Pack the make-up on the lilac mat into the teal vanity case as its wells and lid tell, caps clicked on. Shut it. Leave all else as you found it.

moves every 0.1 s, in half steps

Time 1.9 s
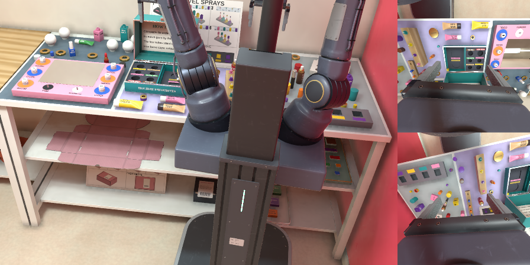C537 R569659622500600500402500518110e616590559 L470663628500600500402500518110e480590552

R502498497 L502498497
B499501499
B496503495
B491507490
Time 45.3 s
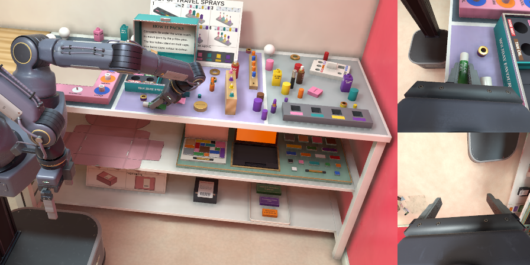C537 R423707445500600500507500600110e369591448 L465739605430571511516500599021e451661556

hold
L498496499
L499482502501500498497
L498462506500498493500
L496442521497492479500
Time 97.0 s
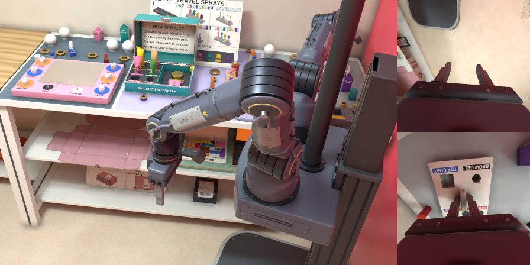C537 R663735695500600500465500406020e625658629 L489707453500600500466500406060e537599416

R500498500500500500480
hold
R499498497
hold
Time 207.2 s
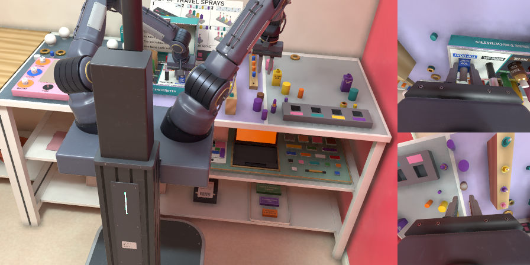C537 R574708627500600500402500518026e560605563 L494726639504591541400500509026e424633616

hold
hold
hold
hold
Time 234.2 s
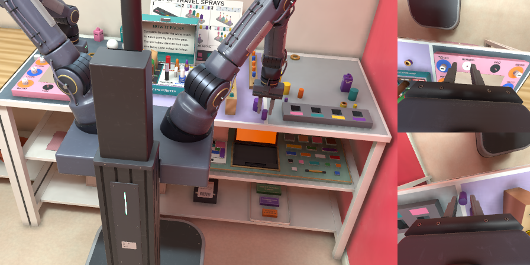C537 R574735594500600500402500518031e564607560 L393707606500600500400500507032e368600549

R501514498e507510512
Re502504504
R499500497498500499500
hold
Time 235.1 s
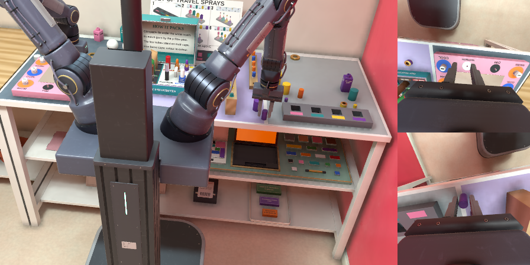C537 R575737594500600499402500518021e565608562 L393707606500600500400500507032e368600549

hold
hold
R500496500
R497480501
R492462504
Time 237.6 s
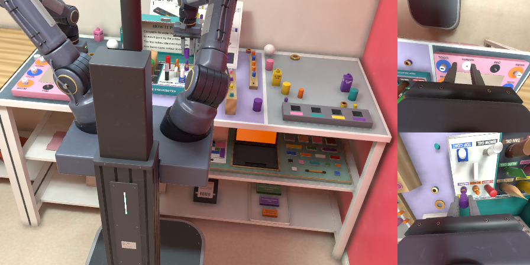C537 R497710662500600500400500509020e527617598 L393707606500600500400500507032e369599549

hold
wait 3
R504500498
hold
hold
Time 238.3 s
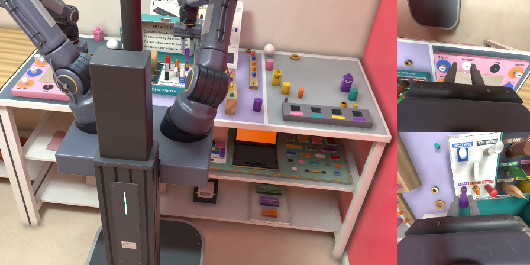C537 R497710662500600500400500509020e527617598 L393707606500600500400500507032e369600549

hold
R501500498
R501506498
R501510498
R501510498
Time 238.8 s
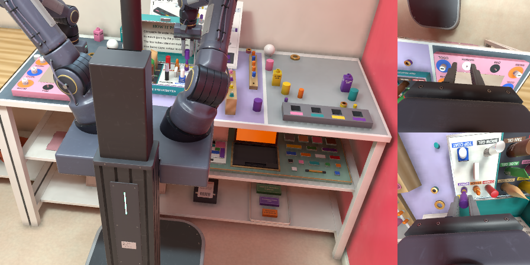C537 R497712662500600500400500509020e527618599 L393707606500600500400500507032e369600549

R499510497
R501510496
R502510497
R503510499
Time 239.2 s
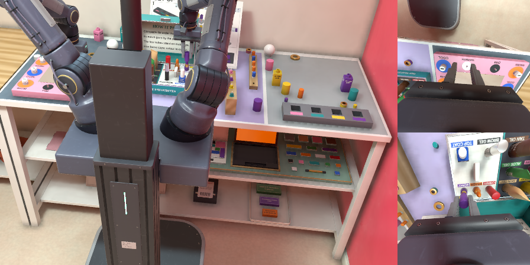C537 R497714662500600500400500509020e527619599 L393707606500600500400500507032e369599549

R501510498
R501510498
R501510498
R501510498
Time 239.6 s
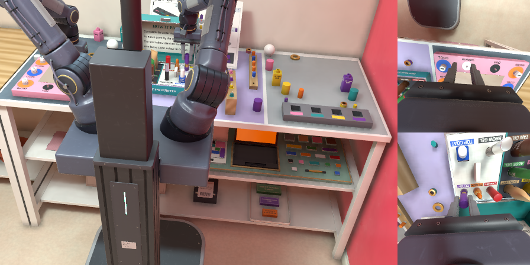C537 R497717662500600500400500509020e527620600 L393707606500600500400500507032e369599549

R501510498
R501510498
R501510498
R501510498
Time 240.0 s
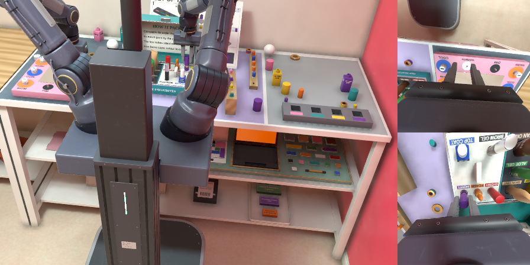C537 R497719662500600500400500509020e526621601 L393707606500600500400500507032e369599549

R501510498
R501508498
R502508497
R502508497
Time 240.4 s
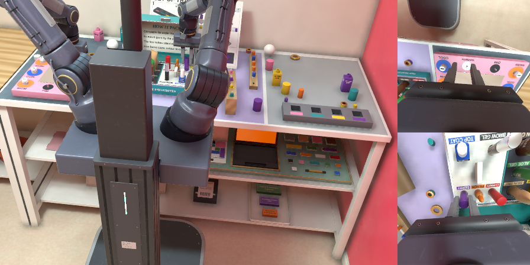C537 R497721662500600500400500509020e526622601 L393707606500600500400500507032e369599549

R502512497
R501518498
R502522497
R502524497
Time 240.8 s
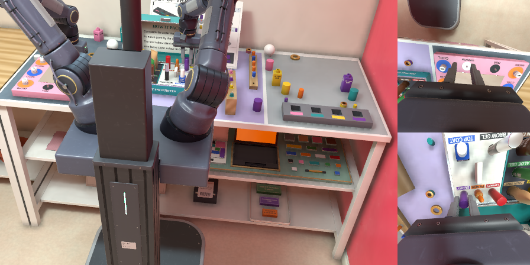C537 R497721662500600500400500509020e526622602 L393707605500600500400500507032e368600549

R502528497
R501500498
hold
R501500498
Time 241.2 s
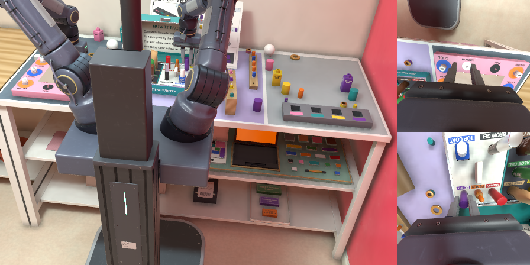C537 R497721662500600500400500509020e526622602 L393707606500600500400500508032e368600549

hold
hold
hold
R501500496500500500510
hold
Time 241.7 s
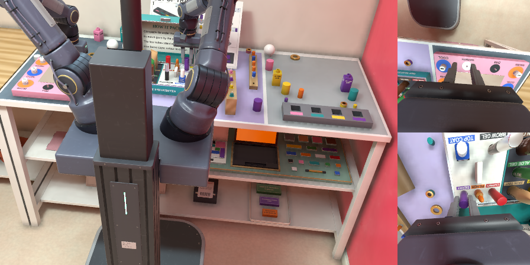C537 R497721662500600500400500509020e526622602 L393707606500600500400500507032e369600549

hold
R502500497
hold
hold
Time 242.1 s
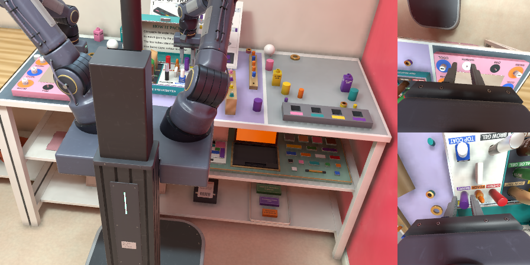C537 R497721662500600500400500509030e526622602 L393707606500600500400500507032e369599549

R501490498
R501474498
R499456497
R499442497
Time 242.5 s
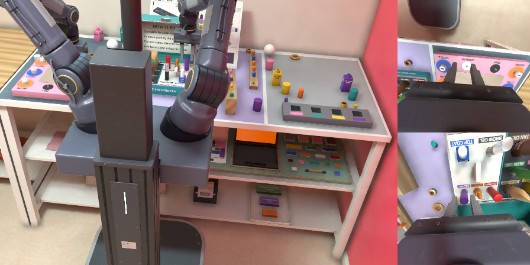C537 R497715662500600500400500509030e526619600 L393707606500600500400500507032e369599549

R520442494
R561458487
R600476479498502499500
R622490475
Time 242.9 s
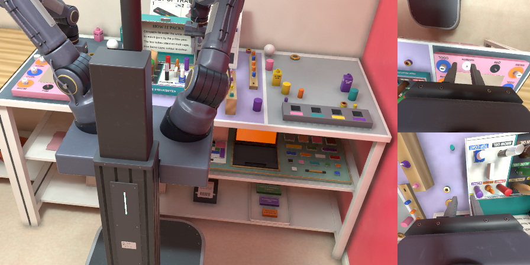C537 R512707659500600499400501510030e533614594 L393707606500600500400500507032e369600549

R631496471500504500500
R632498470
R630498470500502500500
R630500470500502500500
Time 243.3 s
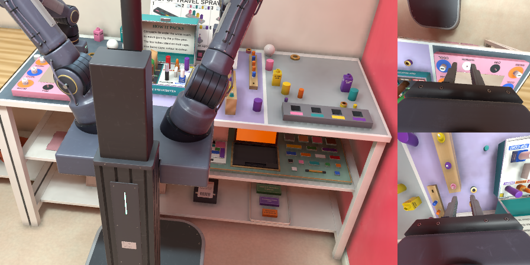C537 R540707653500600500401500512030e546611585 L393707606500600500400500507032e369600549

R631500471500504500500
R634498471e553508470
R631500471500502500500e553514475
R630506470500502500500
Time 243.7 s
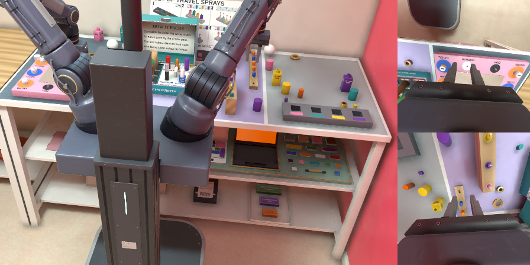C537 R568707647499600500401500514030e557612579 L393707606500600500400500507032e368600549

R631512471498504499500
R626520472
R626530472501502498500
R622540470501502498500
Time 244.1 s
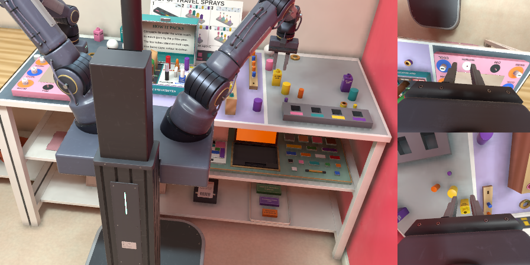C537 R595713641500600499401500516030e566619577 L393707606500600500400500507032e368600549

R619542473
R607542475500504500500
R585538479
R551536488
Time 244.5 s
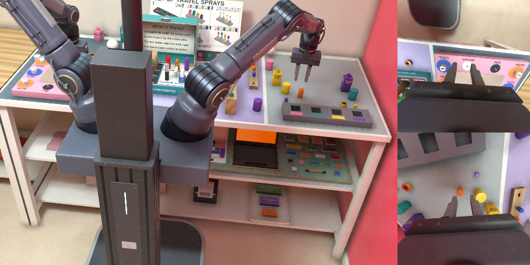C537 R616722636499600499402499517030e575630578 L393707606500600500400500507032e368600549

R522528495
hold
R501500498
hold
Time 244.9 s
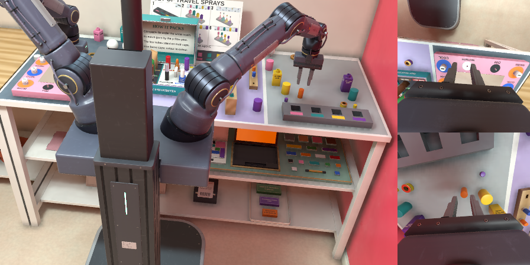C537 R618725636500600499402500517030e577634578 L393707606500600500400500507032e368600549

hold
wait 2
R496498499
R494498498
hold
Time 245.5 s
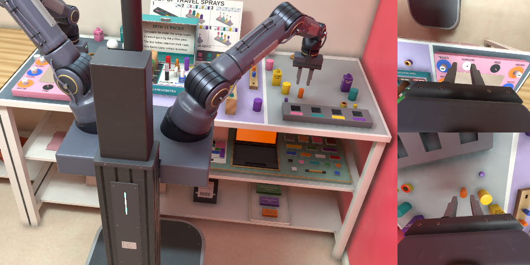C537 R617725636500600499402500518030e577634578 L393707606500600500400500507032e368600549

hold
hold
R500514500
R501532498503500499500
R499544497
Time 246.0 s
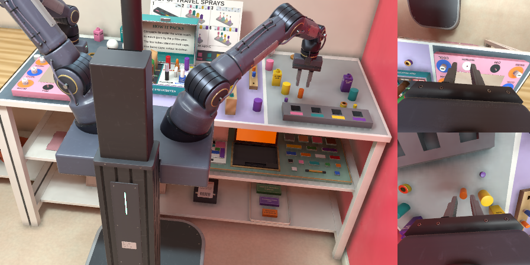C537 R618728636500600500402500517030e577635579 L393707606500600500400500507032e368600549

R499544497
R499536497
R499526497
R499514497
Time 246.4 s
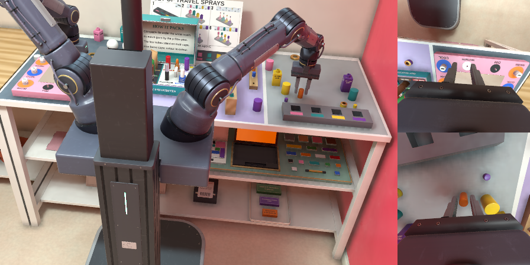C537 R618736636500600500402500517030e578639580 L393707606500600500400500507032e368600549

hold
hold
hold
R498498499500500500470
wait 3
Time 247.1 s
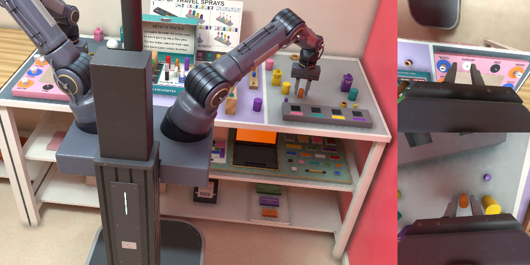C537 R618737636500600500402500518028e578640580 L393707606500600500400500507032e368600549

hold
hold
R498488499
R494470498
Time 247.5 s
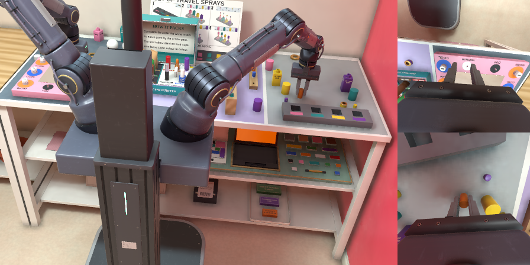C537 R618736636500600500402500518020e578639580 L393707606500600500400500507032e368600549

R473452494
R441442488
R410434484500498500500
R391430481e456410464
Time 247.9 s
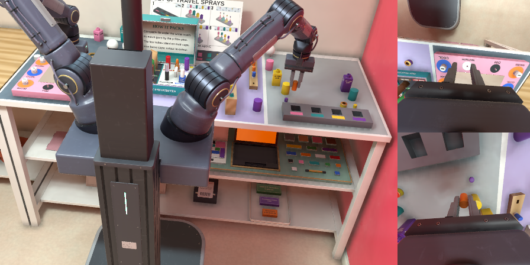C537 R607725635500600500401500517020e573626576 L393707606500600500400500507032e368600549

R383430481500498500500e455418463
R380436486
R378446496499496502500
R371456506
